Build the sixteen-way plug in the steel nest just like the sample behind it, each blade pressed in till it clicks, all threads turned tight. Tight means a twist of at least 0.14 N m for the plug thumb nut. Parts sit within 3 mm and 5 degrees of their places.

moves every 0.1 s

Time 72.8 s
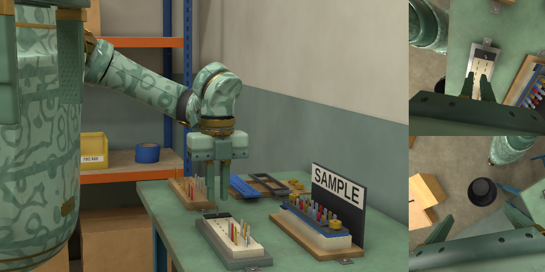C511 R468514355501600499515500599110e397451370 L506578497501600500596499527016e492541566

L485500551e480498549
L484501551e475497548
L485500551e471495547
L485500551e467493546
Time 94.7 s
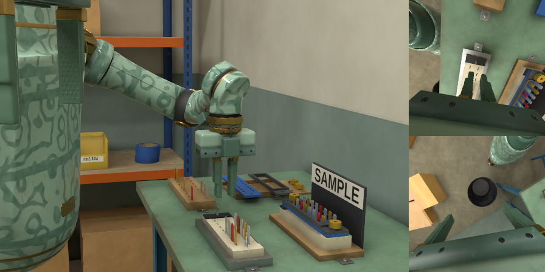C511 R468514355501600499515500599110e397451370 L510578503501600500596500527016e490542571

L481500553e475497550
L481500553e470495550
L481500552e466493548
L481500552e462491546
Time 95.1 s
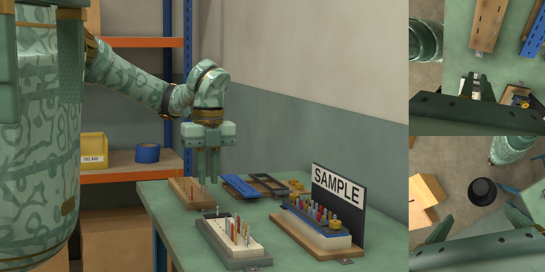C511 R468514355501600499515500599110e397451370 L502578526500600499596500527016e477540592

L481501553e458487544
L481501553
L481500552
L481500553
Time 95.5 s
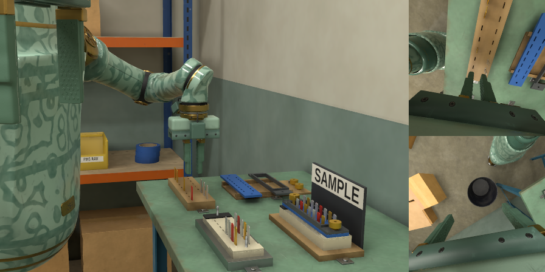C511 R468514355501600499515500599110e397451370 L494578549500600500596500527016e457531611

L480500553
L481500551
L483499549
L486499543
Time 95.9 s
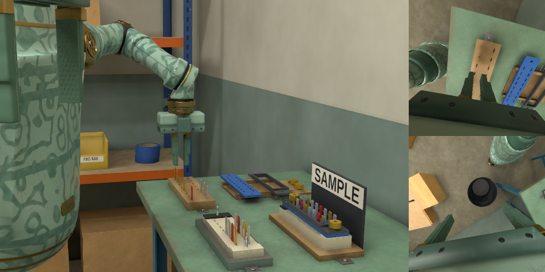C511 R468514355501600499515501599110e397451370 L486578572500600500596500526016e441494620

L489501536
L492511524
L496520513
L499521505
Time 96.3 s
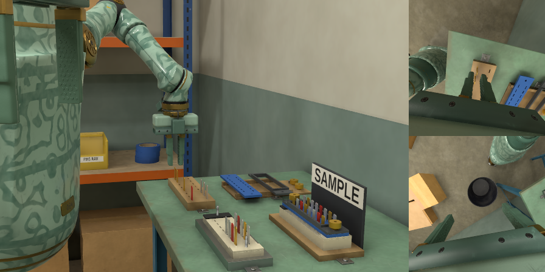C511 R467514355501600499515501599110e397451370 L483582582500600500596500526016e437484619

L500516501
L499508499
hold
hold
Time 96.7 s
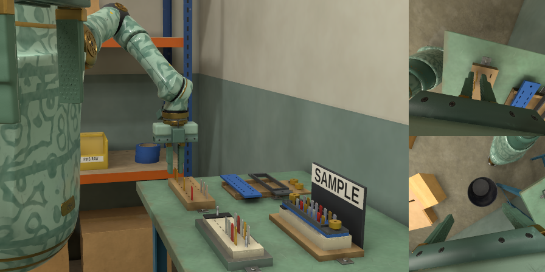C511 R468514355501600499515501599110e397451370 L482588583500600500596500526016e438488619

hold
L500500500500500500484
hold
hold
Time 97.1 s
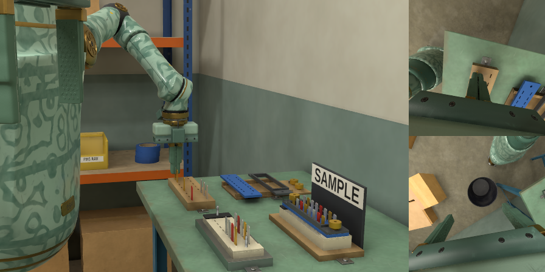C511 R468514355501600499515501599110e397451370 L482588583500600500596500526001e438488619

hold
L500497500
L500486500
L500473500
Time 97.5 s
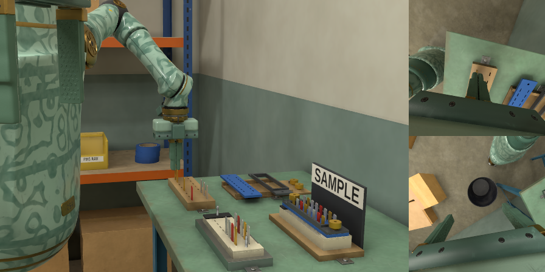C511 R468514355501600499515501599110e397451370 L482585583500600500596500527000e437486619

L500466497
L501467491
L505478480
L509490469e516521505
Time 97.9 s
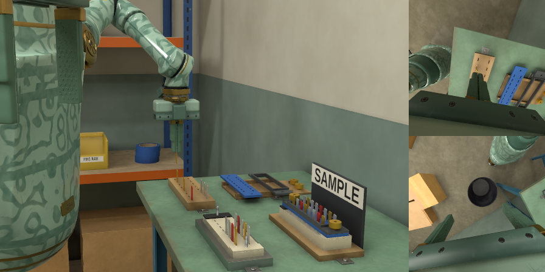C511 R467514354501600499515501599110e397451370 L484572577500600501596500526000e436478617

L509498469e518533508
L507500474
L505500477e515546505
L504500478e511572505
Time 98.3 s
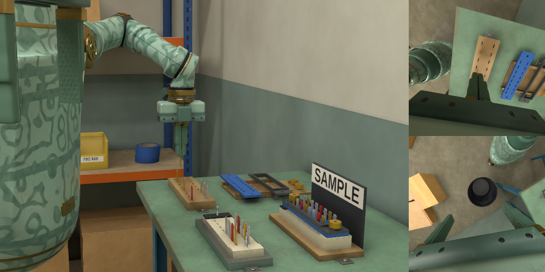C511 R468514355501600499515501599110e397451370 L487571566500600500596500527000e443495620

L506501478
L510501472
L511501466
L512500459
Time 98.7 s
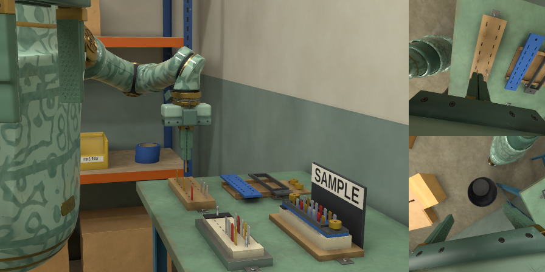C511 R468514355501600499515501599110e397451370 L491572552500600500596500527000e452528615

L514499453
L515499449
L515500447
L514500447
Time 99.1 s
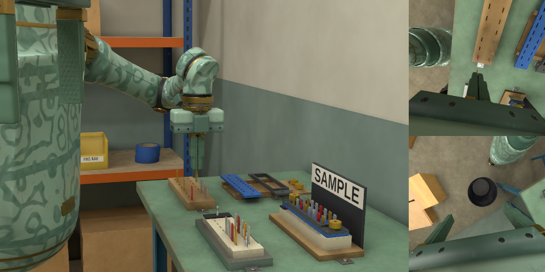C511 R468514355501600499515501599110e397451370 L498572529500600501596500527000e474537597

L514499447
L515499447
L516500446
L515500448
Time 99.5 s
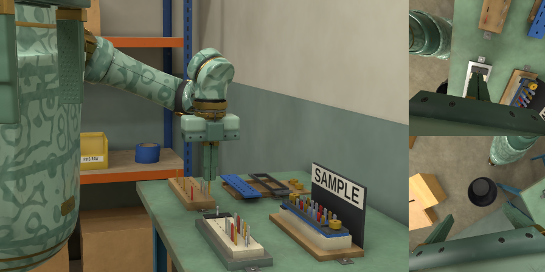C511 R468514355501600499515501599110e397451370 L504571505500600501596500527000e490537576

L514500449e520496454
L512504454
L510514465
L507522476
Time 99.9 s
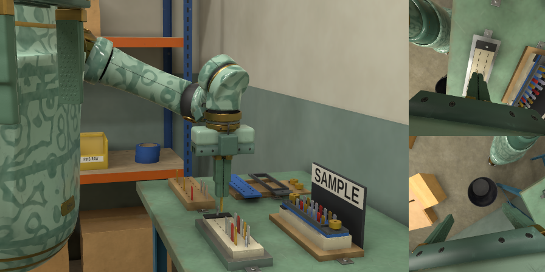C511 R468514354501600499515501599110e397451370 L509575488500600501596500527000e496537557

L503523489
L500518497
hold
L500503501
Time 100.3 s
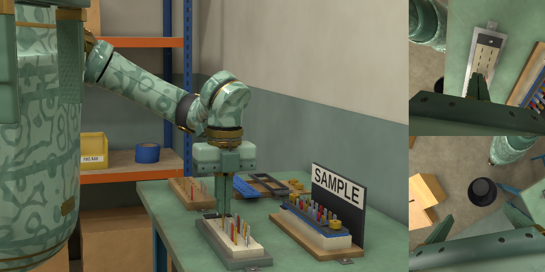C511 R468514355501600499515501599110e397451370 L510581486500600500596500527000e494543554

hold
hold
hold
L499501501
L500503500
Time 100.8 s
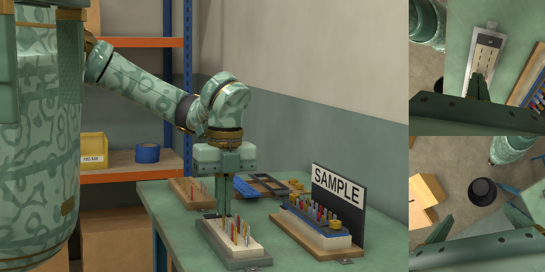C511 R468514354501600499515501599110e397451370 L510582486500600500596500527000e493544555

L500504500
hold
hold
L500500500
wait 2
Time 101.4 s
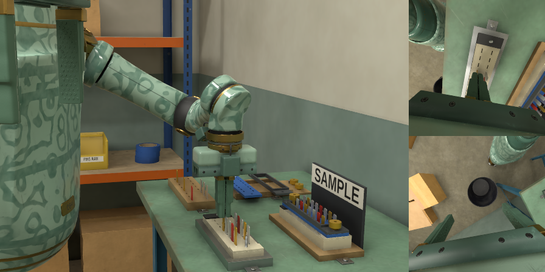C511 R468514355501600499515501599110e397451370 L510583486500600500596500527000e493545554

L499503501e497507499
L499508501e495510499
L500512500e494510499
L500511500e494508499
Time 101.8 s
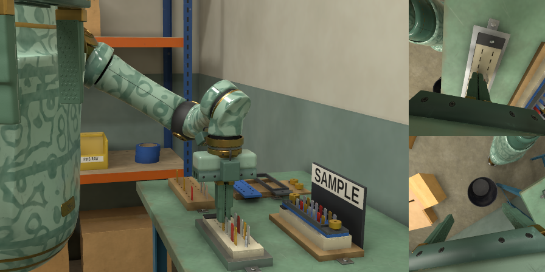C511 R468514354501600499515501599110e397451370 L510585486500600500596500527001e491548554

L499509501
L500508501
L500505501
L500502501500499500515
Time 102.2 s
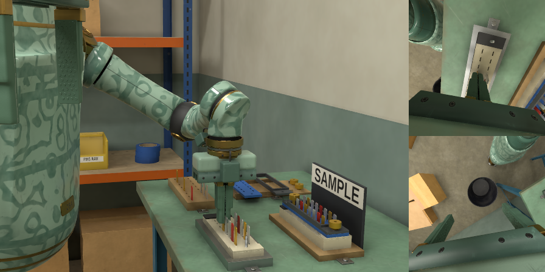C511 R467514355501600499515501599110e397451370 L510586486500600500596500527001e491548554

L500501501
L499501501500500500500
L499499500
L499497500
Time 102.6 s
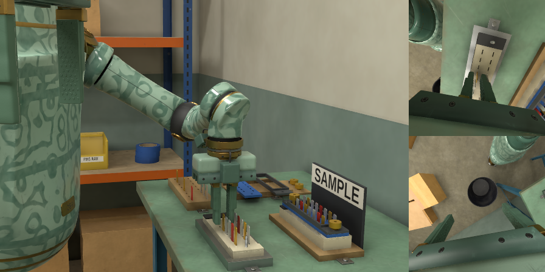C511 R468514355501600499515501599110e397451370 L510586486500600500596500527016e491548554

L500489501
L500480503
L498480511
L496485522e502490521
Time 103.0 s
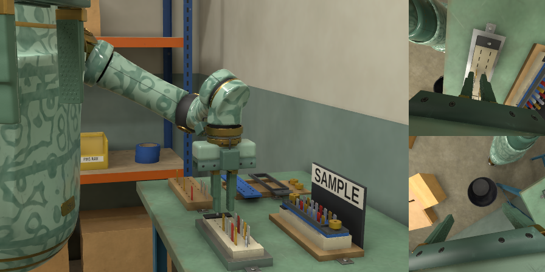C511 R468514354501600499515501599110e397451370 L510580488500600500596500527016e494543557

L494492535e495496533
L493497544e488498541
L492500549e482498545
L491500551e478498546
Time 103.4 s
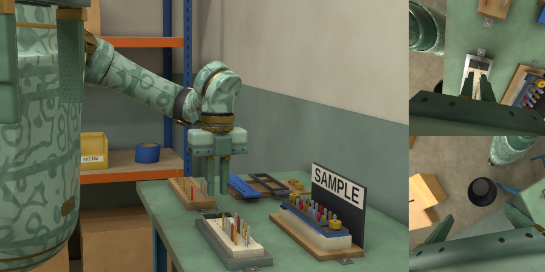C511 R468514355501600499515501599110e397451370 L507578506501600499596500527016e489542574

L491500551e475497546
L491500551e472495544
L492500552e468493543
L492500552e465491541
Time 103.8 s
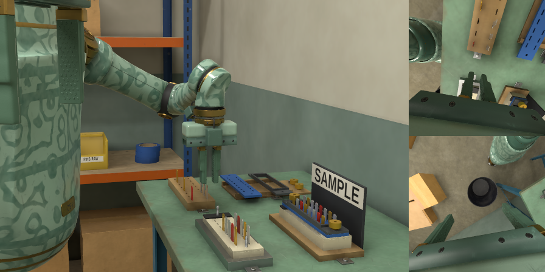C511 R468514355501600499515500599110e397451370 L504578528500600499596500527016e476540594

L492500551e464488538
L492501547e464485534
L493503541e468484527
L495505532
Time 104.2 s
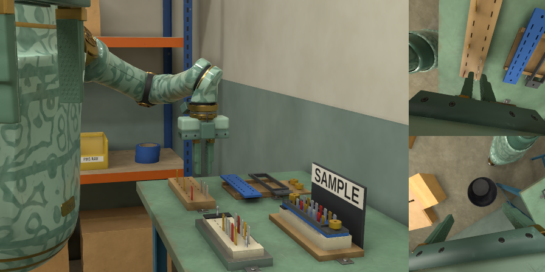C511 R468514355501600499515501599110e397451370 L500578548500600499596500527016e461534609

L497513520
L499521509
L500520503
L499514501
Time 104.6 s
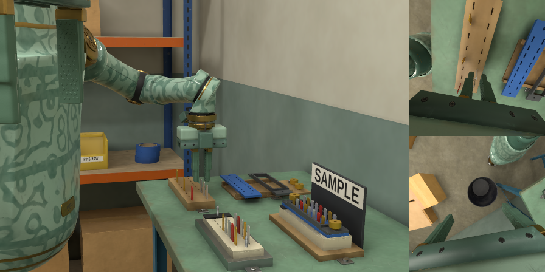C511 R468514355501600499515501599110e397451370 L500586554500600500596500527016e455534611

L499507500
hold
L500500500
hold
L499500500500500500484
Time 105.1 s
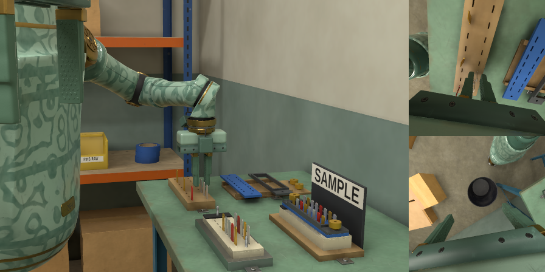C511 R468514355501600499515501599110e397451370 L500588554500600500596500527016e455535611

hold
hold
hold
L500497500
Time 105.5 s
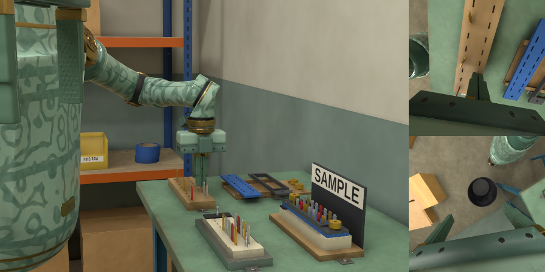C511 R468514355501600499515501599110e397451370 L499588554500600500596500527000e455535611

L500486500
L500474500
L500467497
L501467492
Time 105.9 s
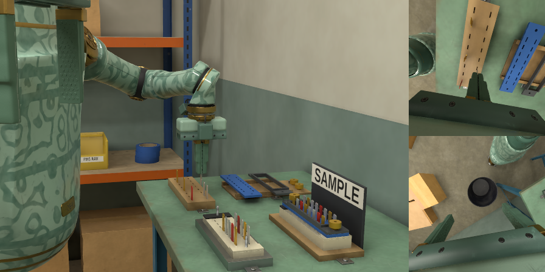C511 R468514355501600499515501599110e397451370 L499578553500600500596500527000e457530612

L505478481
L508490468
L511497456
L512499449e542515460
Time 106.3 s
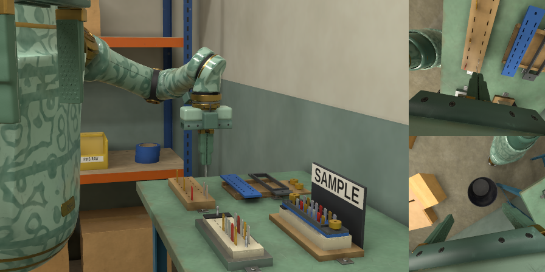C511 R468514355501600499515501599110e397451370 L503572540500600500596500527000e470533603

L512499447e540512456
L513499446e537508454
L513500446e533505453
L513500447e528503451
